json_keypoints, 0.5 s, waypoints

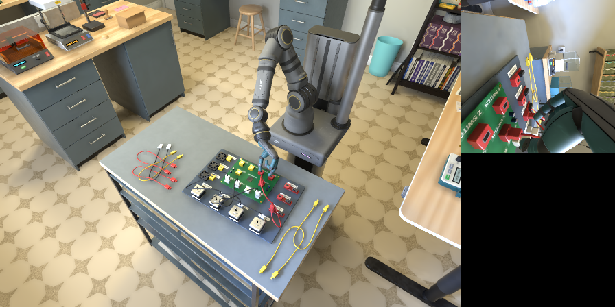R 427 54 932, 63 6 -77, 9 98 15, 19, tips 13 17 104, 13 62 105, 5 37 62. Base. Camera 1011 396 1758, -51 -45 -73, -61 79 -5
{"arm": {"points": [350.9, 47.3, 1024.8, 425.2, 35.1, 929.3, 428.8, 73.8, 935.3], "thumb": [12.7, 17.3, 104.1], "index": [13.1, 62.0, 105.4], "middle": [5.2, 36.5, 62.1]}, "base": [0.0, 0.0, 0.000]}

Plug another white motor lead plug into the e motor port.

{"arm": {"points": [356.7, 28.9, 1081.9, 409.7, 3.7, 975.3, 420.8, 41.6, 979.3], "thumb": [12.2, 17.3, 104.3], "index": [13.0, 61.8, 105.0], "middle": [5.2, 36.6, 61.9]}, "base": [0.0, 0.2, 0.000]}
